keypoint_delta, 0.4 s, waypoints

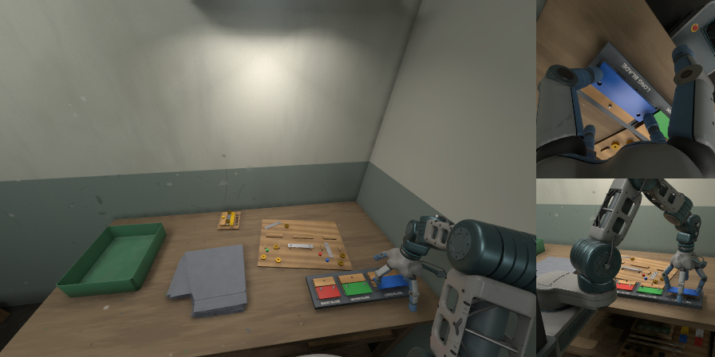R 488 705 391, 0 100 -1, -99 0 -12, 98, tips 0 -59 157, 98 0 156, 0 58 157, -98 0 156. Base. Camera 773, 0 52 85, 100 0 0

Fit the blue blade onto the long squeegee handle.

R500513500486500499515501502t500516498i500500500m500475496r500500500 B500500500
